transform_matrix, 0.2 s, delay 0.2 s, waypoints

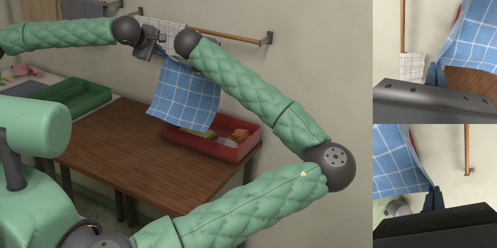R 780 -77 405, 82 0 -57, 57 0 82, 2. L 780 153 403, 82 0 -57, -57 0 -82, 2. Camera -357 -710 903, 73 48 -48, 56 -83 2
right matrix: 0.000 0.568 0.823 0.780 1.000 0.003 -0.002 -0.077 -0.004 0.823 -0.568 0.405; gripper: 0.002
left matrix: -0.005 -0.567 0.823 0.780 -1.000 0.002 -0.005 0.153 0.001 -0.823 -0.567 0.403; gripper: 0.002

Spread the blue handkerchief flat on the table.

right matrix: 0.001 0.732 0.682 0.755 1.000 0.001 -0.003 -0.078 -0.002 0.682 -0.732 0.400; gripper: 0.003
left matrix: -0.004 -0.730 0.683 0.754 -1.000 0.001 -0.005 0.152 0.003 -0.683 -0.730 0.399; gripper: 0.003
